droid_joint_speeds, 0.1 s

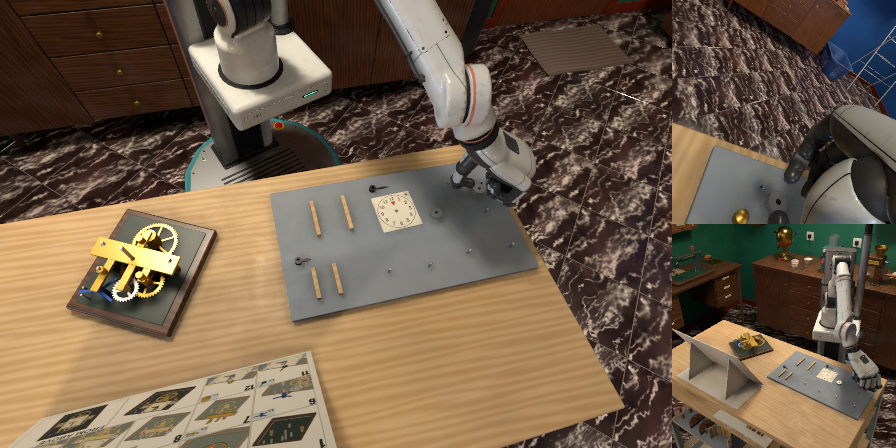R joints -11 28 94 32 42 -84, 685 230 26, 0 0 -100, 60 80 0, 19, tips 24 38 155, 24 95 157, 9 62 105, -14 58 94, -30 55 84. Torso joints 391. Base. Camera 870 -300 661, -38 30 -87, 55 83 5

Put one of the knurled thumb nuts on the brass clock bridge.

[0.00, 0.03, 0.02, 0.06, -0.04, -0.05, 0.86, 0.000, 0.000, 0.000, 0.000, 0.000, 0.000, 0.000, 0.000, 0.000, 0.000, 0.000, 0.000, 0.000, 0.000, 0.000, 0.000, 0.000, 0.000, 0.00]
